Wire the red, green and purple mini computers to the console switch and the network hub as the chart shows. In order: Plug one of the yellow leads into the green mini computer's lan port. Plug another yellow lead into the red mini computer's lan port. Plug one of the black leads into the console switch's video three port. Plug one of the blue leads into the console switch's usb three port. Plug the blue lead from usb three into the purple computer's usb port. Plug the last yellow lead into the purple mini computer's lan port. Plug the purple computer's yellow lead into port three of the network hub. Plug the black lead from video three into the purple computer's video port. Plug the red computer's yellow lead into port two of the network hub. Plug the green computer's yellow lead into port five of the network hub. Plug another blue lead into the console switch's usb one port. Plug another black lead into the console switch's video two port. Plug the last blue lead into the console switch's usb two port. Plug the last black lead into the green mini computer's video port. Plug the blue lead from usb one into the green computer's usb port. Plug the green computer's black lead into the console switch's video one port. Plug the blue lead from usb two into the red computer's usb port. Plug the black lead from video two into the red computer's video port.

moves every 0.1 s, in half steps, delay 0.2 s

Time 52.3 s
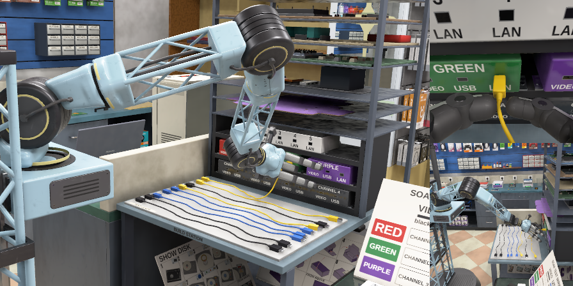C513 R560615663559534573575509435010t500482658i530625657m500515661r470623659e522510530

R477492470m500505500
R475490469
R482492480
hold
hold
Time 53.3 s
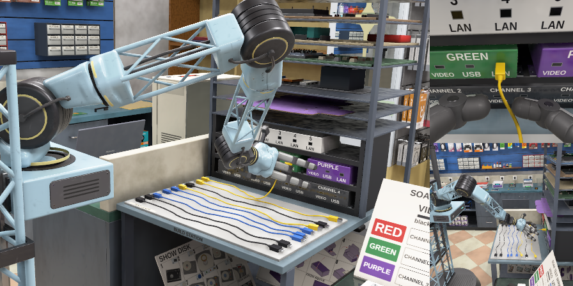C513 R552613653559535573575509435022t500476658i530625657m500521660r470625657e520503522

R511492431485528511500
R528496438485530511500
R540502447484532513500
R548506454482532514500
R552508460482532514500
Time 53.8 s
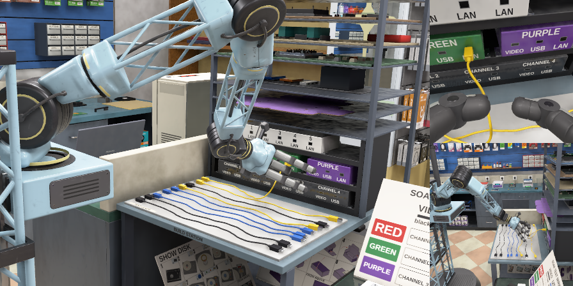C513 R554611635569547555559508420022t500476658i530625657m500521660r470625657e513489523

R557514462482532513500
R560518467482534513500e484486547
R560522472482534514500e489496551
R559524475482532514500
R560528478482532513500
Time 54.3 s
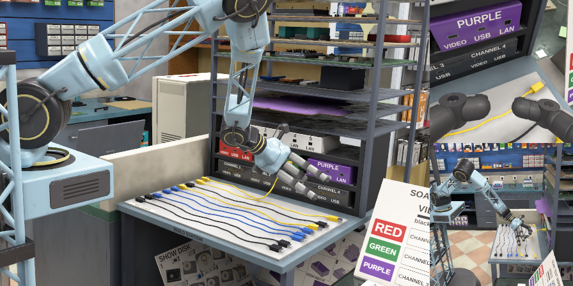C513 R567614626574560531537502407022t500476658i530625657m500521660r470625657e509483531

R555534485482532513500
R549542489482530513500
R537546493485526511500
R525548497488522510500
R510548502491516507500
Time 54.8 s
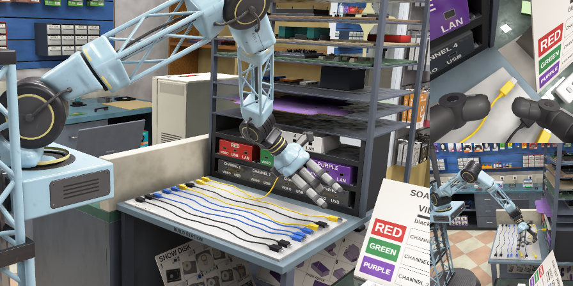C513 R582624619569572498508489401022t500476658i530625657m500521660r470625657e510491546

R498546506495510502500
R494528504
hold
R500500500500500500500
hold
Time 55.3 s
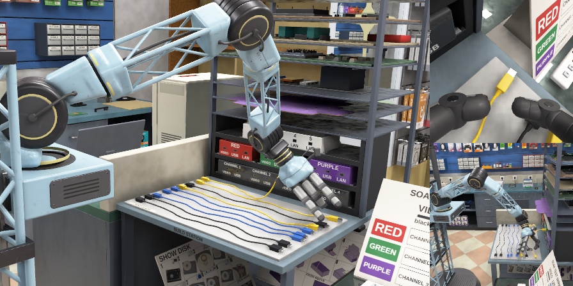C513 R584634620566574487499484401022t500476658i530625657m500521660r470625657e512499552

hold
R502510501
R504520500
R506526500500502500500e510526502
R506524502
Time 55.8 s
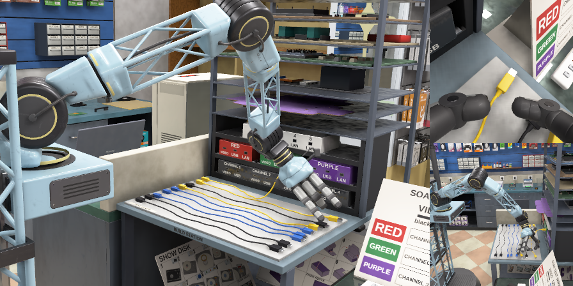C513 R584635620566574487499484401022t500476658i530625657m500521660r470625657e513501553

R504524500
R503524499
R503518497
R503512499
hold
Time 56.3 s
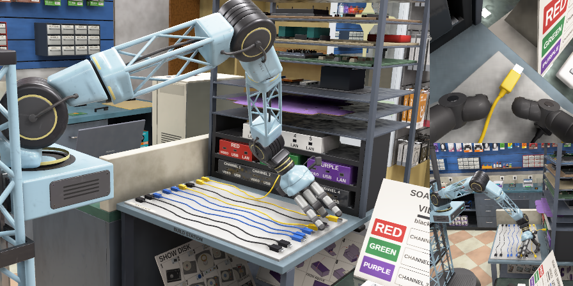C513 R585642620565574487498484401022t500476658i530625657m500521660r470625657e515506554

hold
Rt500502501m500499500
Rt500505501m500495500
hold
Rm500495500
Rt500503501m500495500
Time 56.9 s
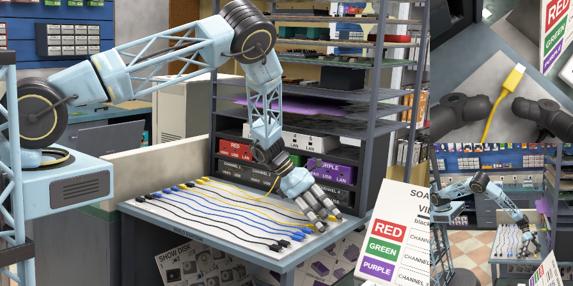C513 R585642620566574487498485401017t500479657i530625657m500519660r470625657e515507554

Rt500503501m500495500
Rm500495500
Rt500504500m500495500
Rt500504500m500495500
Rt500504500m500495500
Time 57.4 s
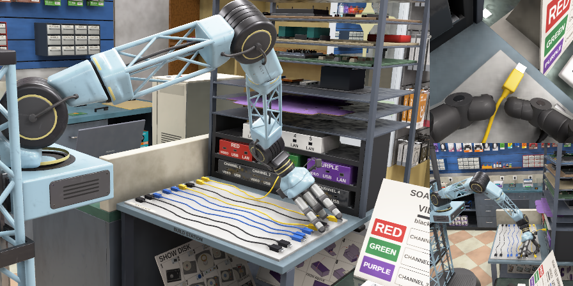C513 R585642620566574487498485401007t500482658i530625657m500512660r470625657e515507554

Rt500504500m500495500
Rt500504500m500495500
Rt500505500m500495500
hold
Rt500505499
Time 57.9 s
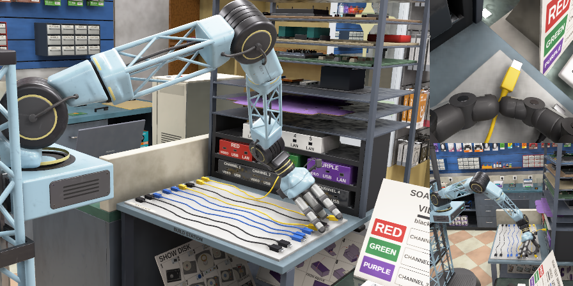C513 R585643620566574487498485401000t500486658i530625657m500506660r470625657e515507554

Rt500504498i500498502m500493496r500499501
R501506496t500507495i500493506m500488492r500495504
Rt500510494m500483489r500492506
R501504496i500492506r500492506
R500500496t500510494i500492506r500492506
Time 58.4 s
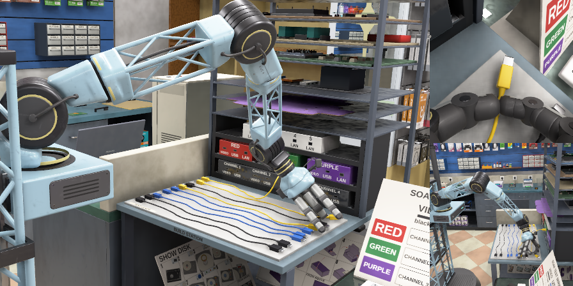C513 R585643620566574487498485401000t500487659i530621660m500506661r470622659e515507554

R497494497i500492506r500492506
R491488501497500501500i500492505r500492505
R483482504494500500500t500507495i500492505m500488492r500492505
R473484509483500500500t500505497i500492505m500491495r500492505
R462488511476500502500i500492505r500492505
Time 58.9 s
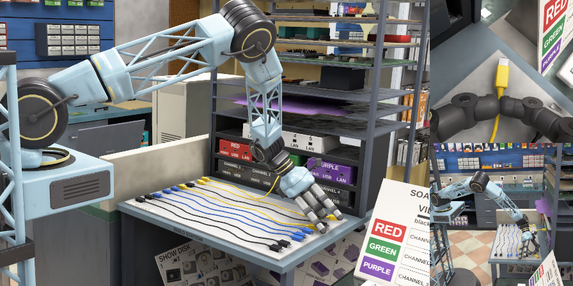C513 R585641619565575487498484401000t500487659i530611667m500505661r470611668e515506554

R455496513478500500500t500506496i500492505m500491494r500492505
R455504511487502499500t500507496i500493504m500489493r500492504
R465512508t500506496i500495502m500491494
R476514506t500505497m500492495r500497501
R489510502t500501497i500506497m500497496r500506497
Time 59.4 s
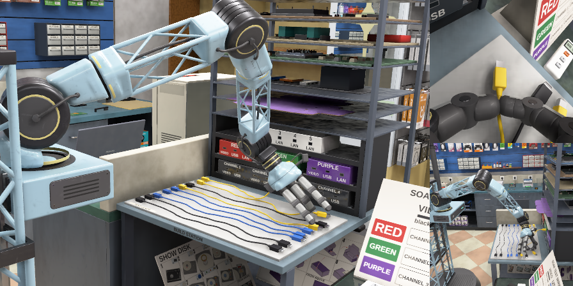C513 R574640622565572476498470405000t500487659i530599675m500505661r470598675e510505564

Rt500494499i500519489m500508498r500519489
Rt500490499i500523485m500515499r500523485
Rt500489500i500520486m500516500r500520486
Rt500489501i500513490m500511501r500513490
Rt500491501
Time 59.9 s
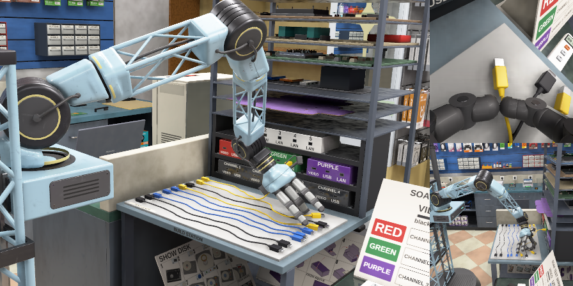C513 R572641622565572475498470405008t500483657i530615665m500514660r470615665e510505564

Rt500492502r500503497
Rt500493502r500501499
hold
Rt500494503
R499498504
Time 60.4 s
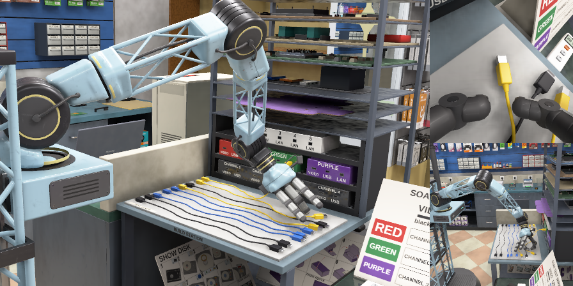C513 R572641622565572476498470405022t500476657i530625657m500522660r470624657e510505564

R499490504
R500484506503510499500
R500480506510520497500t500502500
R499482508513526499500t500504499
R500482506514526497500t500505499
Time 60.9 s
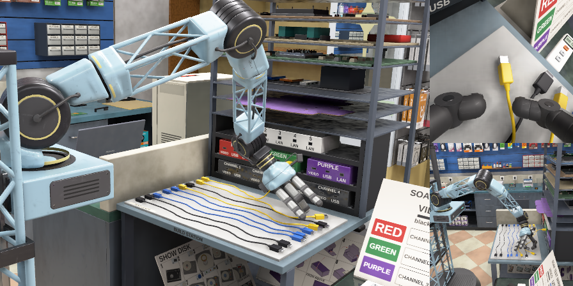C513 R572639623564572474493472404027t500471659i530625657m500522660r470625657e510504564

R500482506514526497500
R497482507513524499500
R500488504507516498500
hold
R500500500500502500500
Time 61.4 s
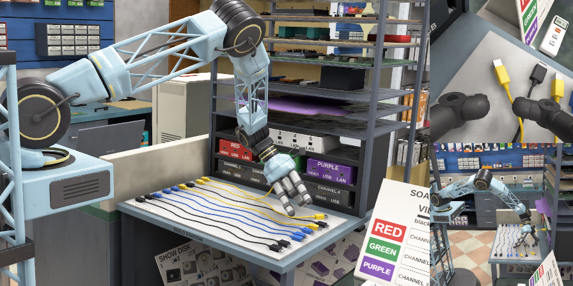C513 R571634625559575470471484405023t500476658i530625657m500522660r470625657e509503564

hold
hold
R502506494500488500500e506496483
R507512488500478500500
R509516482500472500500
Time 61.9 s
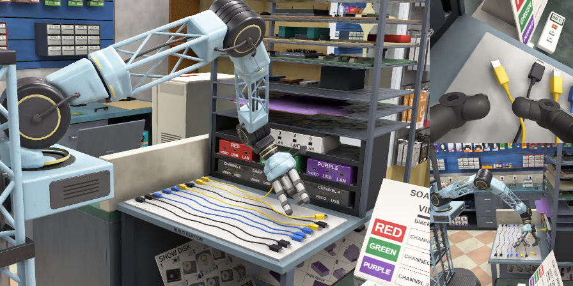C513 R572634625559574469470484406023t500476658i530625657m500522660r470625657e510503563

R508514484500472500500
R508514486500472500500
R509512486502472501500
R510514485502472501500
R508514484500476500500
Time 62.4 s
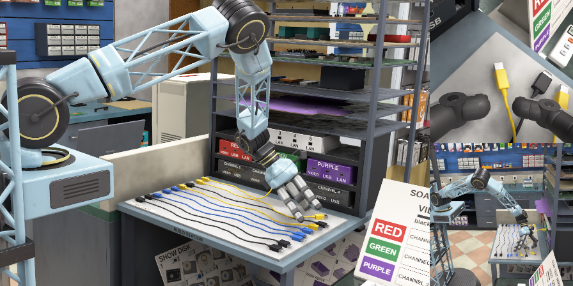C513 R574638622565574484494484401023t500476658i530625657m500522660r470625657e511500556

R508516490500484500500
R510518497
R513516501
R512512502
R511506500
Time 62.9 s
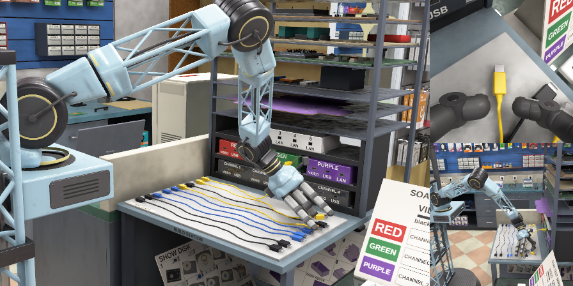C513 R577642619567574494509484402023t500476658i530625657m500522660r470625657e513501553

R511506500
R511504500
R507504498
Rt500500501m500496500
Rt500502501m500495500
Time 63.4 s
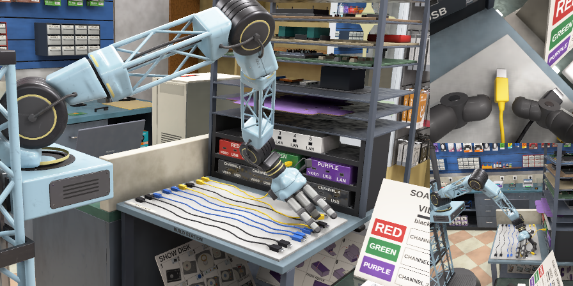C513 R578642620566575495509485402021t500478657i530625657m500522660r470625657e514502552

Rm500495500
Rt500503501m500495500
Rt500503501m500495500
Rt500503501m500495500
Rt500503501m500499500
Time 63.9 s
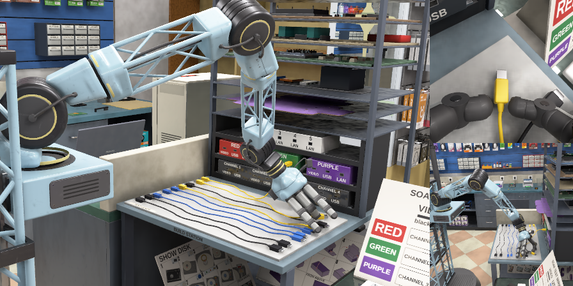C513 R579643620567574495509485402013t500479657i530625657m500516660r470625657e514502553

Rt500499500m500499499
Rt500500499i500498502m500496498r500496503
Ri500496504r500493506
Rt500501500i500494505r500493506
Rr500493505
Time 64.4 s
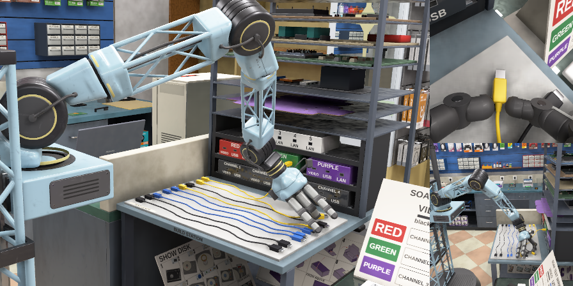C513 R579643620567574494509485402010t500480657i530623659m500513660r470622659e514502553

Ri500496503r500492506
Ri500495503r500493505
Ri500495504r500494504
R501496498t500504499i500495504m500494497r500497502
R501482498t500507497i500493505m500490494r500494504
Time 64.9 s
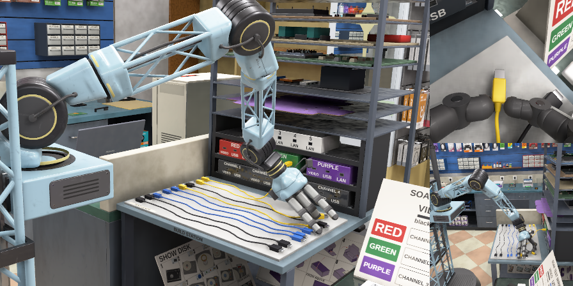C513 R579643620567574494509484402010t500480657i530615664m500513660r470614665e514502553

R499462504t500509496m500487493r500493505
R495444509t500506497i500494504m500491495r500492505e487464489
R485430516502498501500t500504498i500493504m500494497r500492505
R479418522502494501500i500493504r500492504
R467412530502490501500r500493504
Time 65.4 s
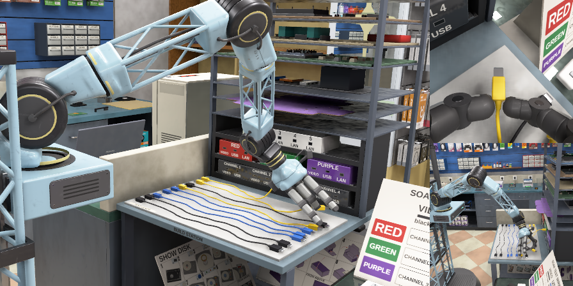C513 R578634621567574494509484402008t500481658i530608670m500512660r470605671e512497551

R455416539504486500500t500505498i500495503m500493497r500494503
R444428545505482498500t500504498i500495502m500494497r500495502
R431446551505478493500t500505497m500492496e468456499
R420470553504478491500t500504498m500493497e476474512
R412498552503478486500t500505498i500497501e485494528
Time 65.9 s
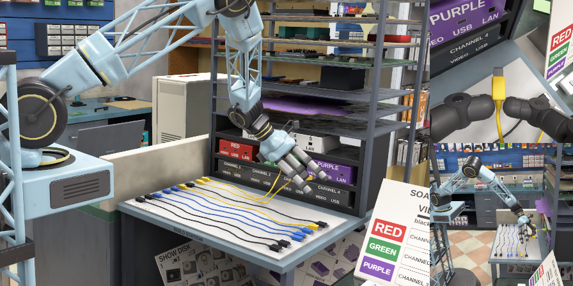C513 R565612632568573507523488403008t500481658i530598675m500512660r470595676e501479549

R411522549500478483500t500506497m500491495e494514545
R411542547498478482500t500505498m500493496
R416552547498480484500t500505497m500491495
R419558544496482483500t500506496m500490494
R421558549495484485500t500507496m500488493
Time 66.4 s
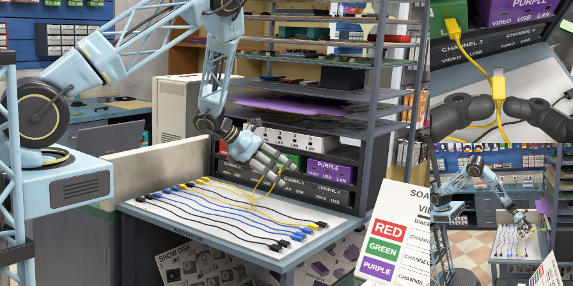C513 R542618645575563521539483410008t500481658i530595676m500512660r470595676e499483560

R424552554494482487500m500490494
R428536565495480492500m500488493e487542563
R434516573494480500500m500490494e482522547
R447490583497480507500m500488493e483498523
R461464586499478515500m500490494
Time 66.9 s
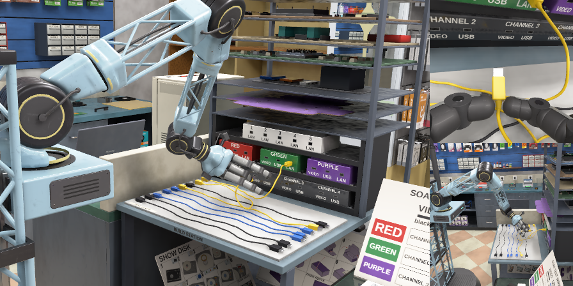C513 R523629661576558530552475418008t500481658i530595676m500512660r470595676e496494578

R478450581502480518500t500505497i500499501m500491495r500499500
R490444576503482520500t500506496m500490494
R501448569503484520500t500507496m500488493
R509456561502486518500t500508495m500487492r500501500
R513474550502492511500t500509495m500486491
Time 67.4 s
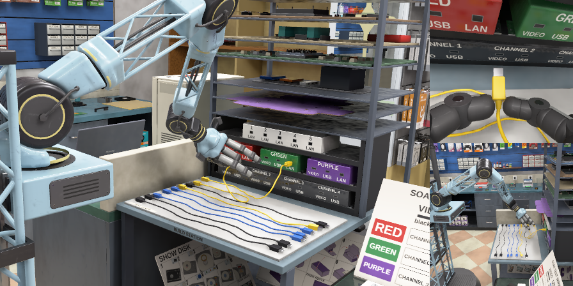C513 R517618682561567542567484428008t500481658i530594677m500512660r470594676e493486576

R514492542502496507500i500500499
R511504528t500508496m500488493
R508502512t500505497m500492495r500499501
Rt500504498m500494497
Rr500499500
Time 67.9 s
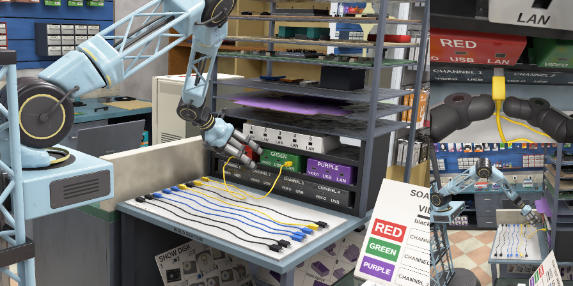C513 R519615691555570544571488430008t500481658i530594676m500512660r470595676e492487577

R501500498
hold
hold
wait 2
R506500502503498503500
R510500506507498509500
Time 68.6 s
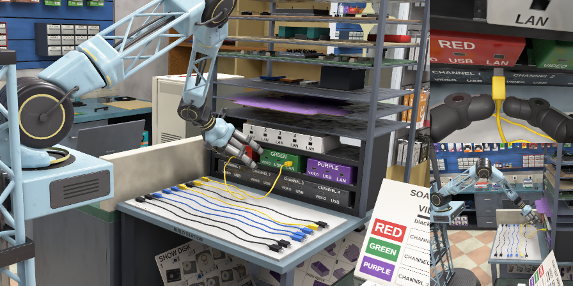C513 R520615691555570545571488430008t500481658i530594676m500512660r470594676e492487577

R514500508508498512500t500505497m500493496r500501500e524512477
R514500509507498509500t500504497
R510500508504498506500
R504500506
R503500503t500504498
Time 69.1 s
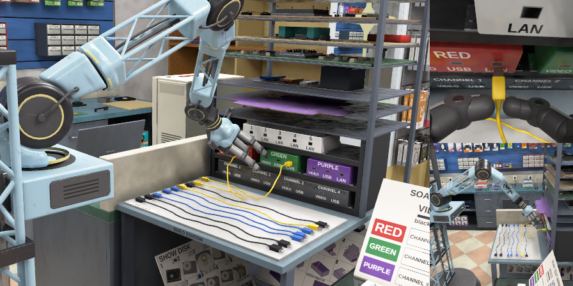C513 R523615693550571549572497431008t500481658i530594676m500512660r470595676e496488573

R505500504
R504500506
R504500506
hold
Rt500505497
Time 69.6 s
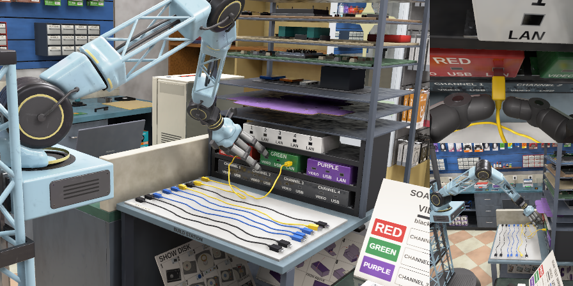C513 R523615694549572549573497431008t500481658i530594676m500512660r470595676e497489573

Rt500506497m500492495
Rt500507497m500490495
Rt500509495i500502500m500487492r500501499
R503500503503502499500t500514492i500503499m500479487r500503499
R506500507504502495500t500517490m500475483r500502499
R509498510507504494500i500499500r500501500
R508498512508504490500t500518489m500474482r500498501
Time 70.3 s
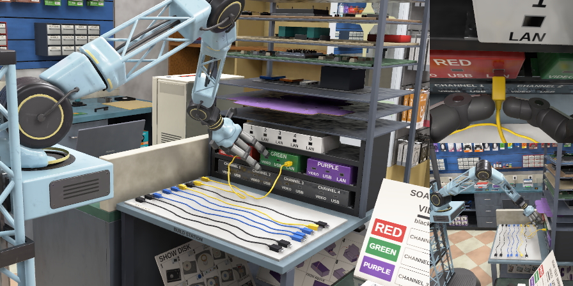C513 R524615695550570550572498431008t500481658i530597675m500512660r470597675e497490574

R511498511511506489500
R510500512511506489500i500499501
R514500514509504493500
R516498515507502494500
R514500514
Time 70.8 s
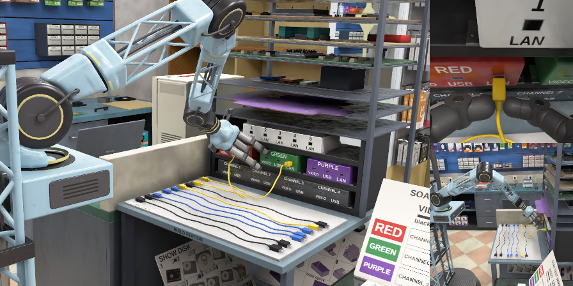C513 R525615696557563553569498428008t500481658i530595676m500512660r470596676e498494575

R516500515501502498500
hold
R514500514
hold
hold
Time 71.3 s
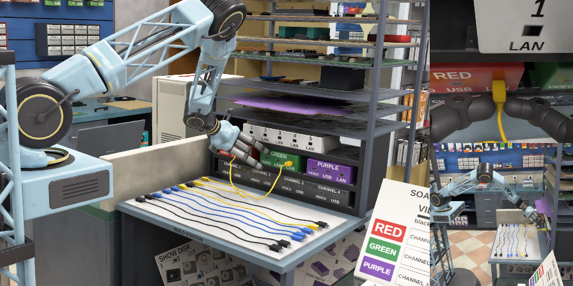C513 R525614697558561553569498428008t500482657i530595676m500513660r470596676e499495575

hold
R507500505
R503500499t500513493m500478487r500499500
Rt500505498m500492496
R502500501t500500499m500500499r500501500
Rt500499500m500501500r500501500
hold
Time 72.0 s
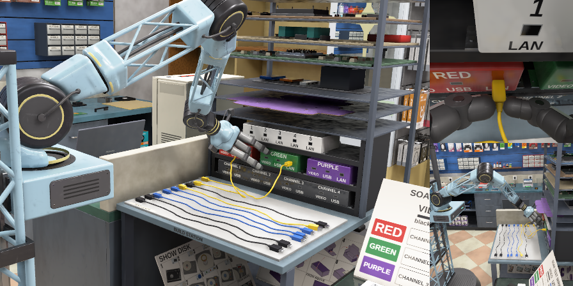C513 R525614697558561554569498428008t500481658i530595676m500512660r470594676e499494575

R502500501t500498500m500502501
Rt500497500m500503501
Rm500503500
R498500499
R494498493t500498500
R489498489t500499500i500512494m500503500r500512494
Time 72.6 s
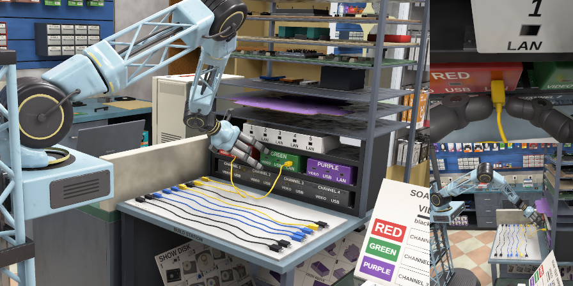C513 R526614697559561553569497427013t500479657i530595676m500515661r470596676e499495575

R484496481t500496501i500519489m500506500r500517490
R479496477t500498501i500524485r500517490
R475494471t500499501i500516489r500515490
R473494468i500512491r500513490
R483496478i500507494r500510492e502492488
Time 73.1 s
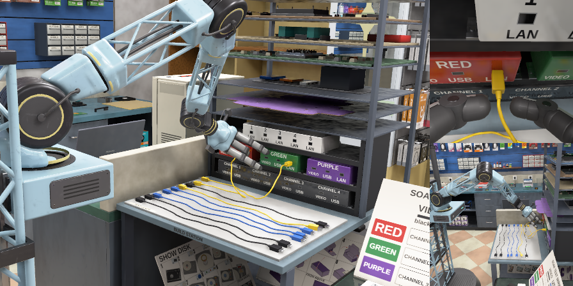C513 R522614693559561553569498427022t500476658i530614665m500521660r470612667e498492573

hold
R500502500i500503497r500505496
hold
hold
hold
